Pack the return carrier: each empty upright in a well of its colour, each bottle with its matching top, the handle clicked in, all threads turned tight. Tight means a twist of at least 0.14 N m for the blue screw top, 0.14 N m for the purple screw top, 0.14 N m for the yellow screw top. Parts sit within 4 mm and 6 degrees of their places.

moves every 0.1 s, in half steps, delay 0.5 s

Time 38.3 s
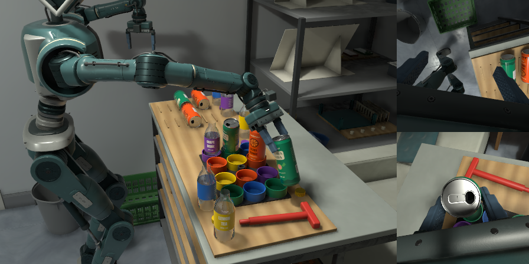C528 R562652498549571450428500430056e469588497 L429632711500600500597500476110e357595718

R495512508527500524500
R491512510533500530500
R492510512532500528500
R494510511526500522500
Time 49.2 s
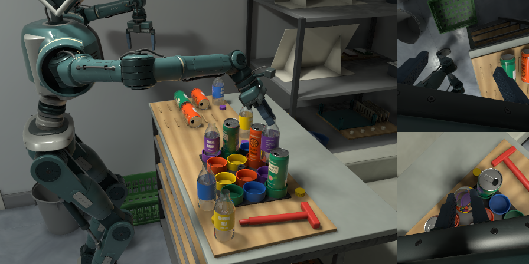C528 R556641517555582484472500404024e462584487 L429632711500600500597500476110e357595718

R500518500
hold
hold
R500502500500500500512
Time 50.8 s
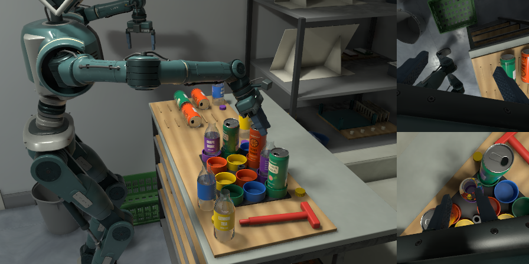C528 R551648524546587484465501406044e465586490 L429632711500600500597500476110e357595718

R423518622532532539500e515516539
R427532621535532536500
R432544617536532533500
R432554617536530531500
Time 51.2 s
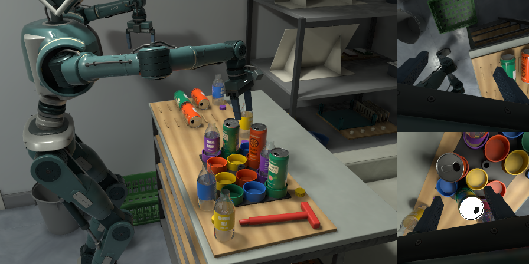C528 R535645549513599493444501417070e471584502 L429632711500600500597500476110e357595718

R434554616539530528500
R436554617540530525500
R438552616541532523500
R440552616542530520500e495564504
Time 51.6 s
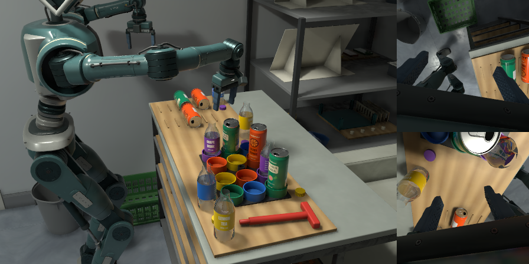C528 R520650574487598516426501433070e475587511 L429632711500600500597500476110e357595718

R443552612543530517500
R452556596539526513500
R464558572529520508500
R480546542519514504500
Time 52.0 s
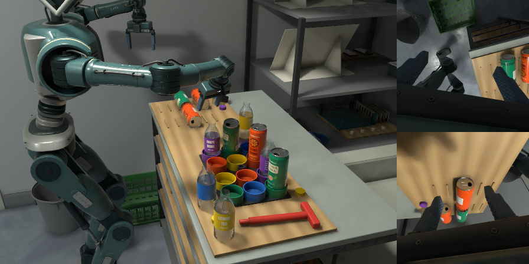C528 R506661599475585546413500451070e476599514 L429632711500600500597500476110e357595718

R492524518
hold
R502500499
hold
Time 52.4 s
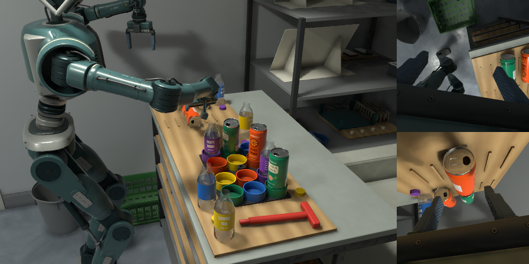C528 R494672620477566572405500470070e475614516 L429632711500600500597500476110e357595718

R502516499
R502544499
R500560500
R500554500
R500536500500500500497
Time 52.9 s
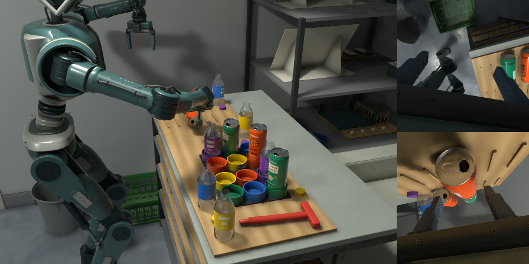C528 R492677624480562576403500474070e473620517 L429632711500600500597500476110e357595718

hold
R500504500500500500497
hold
R500500500500500500497
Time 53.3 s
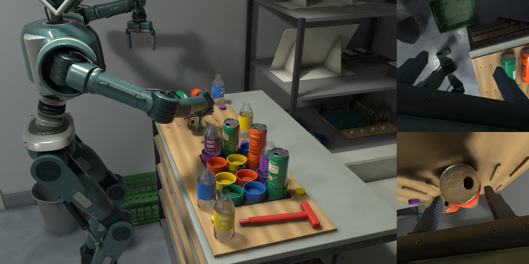C528 R493684624480562576403500474070e472625519 L429632711500600500597500476110e357595718

hold
R500500500500500500497
hold
R500500500500500500497
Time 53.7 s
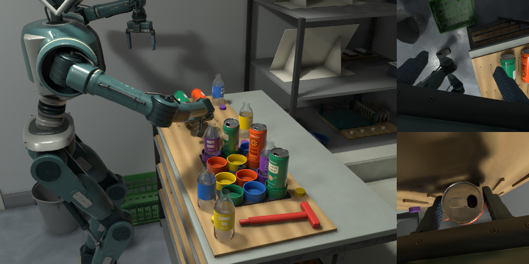C528 R493689624480562576403500474064e471628520 L429632711500600500597500476110e357595718

hold
hold
hold
R505482490495496498500
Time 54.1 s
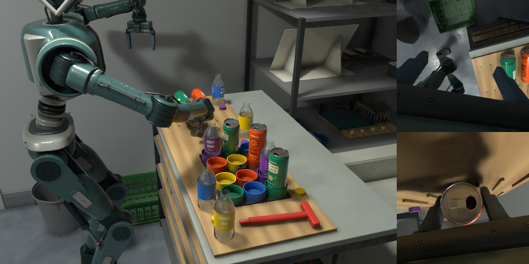C528 R493689624480562576403500474058e471628520 L429632711500600500597500476110e357595718

R510448470488492496500
R521422443480486493500
R527416416470480488500e520406469
R534418401463474487500e516400475
R539418397461472483500
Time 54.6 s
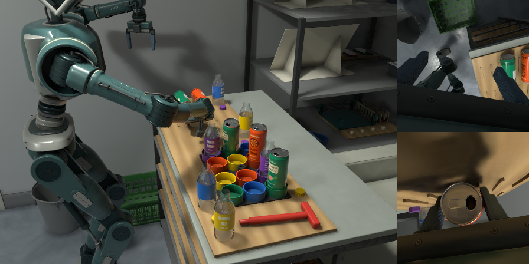C528 R493689624480562576403500474056e471628520 L429632711500600500597500476110e357595718

R540416394463472482500
R538416395464474480500
R540416394463474478500
R543416395465472477500
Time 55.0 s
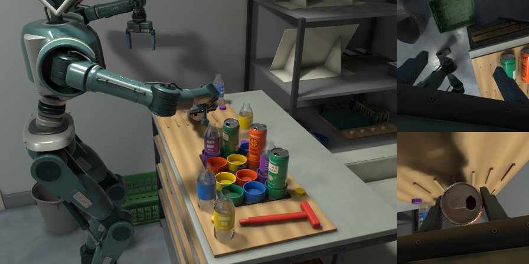C528 R496676613476573565406501465056e474614515 L429632711500600500597500476110e357595718

R545414395466472474500
R545414395468472472500e482436477
R545412395468472472500
R545412396469474471500
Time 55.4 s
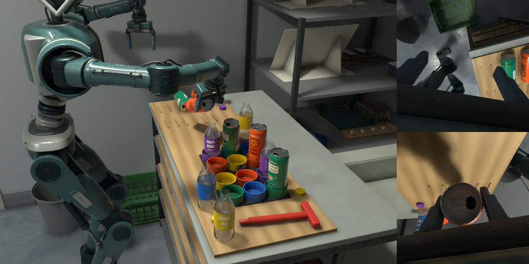C528 R505658592477589539415501448056e475597509 L429632711500600500597500476110e357595718

R550426391470472467500
R556450384470470462500
R559488381471468460500
R557526383473470459500e460516430
